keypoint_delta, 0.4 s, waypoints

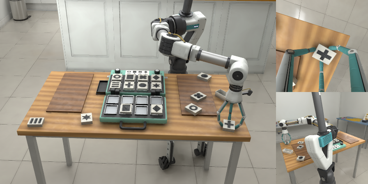R 456 960 1232, 1 100 -1, -27 0 -96, 55, tips 0 -31 198, 32 16 199, -31 16 199. Base. Camera 976, 0 53 85, 100 0 0

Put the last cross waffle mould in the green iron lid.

R500484501496500484504500512t500509498i480491495m521491495 B500500500
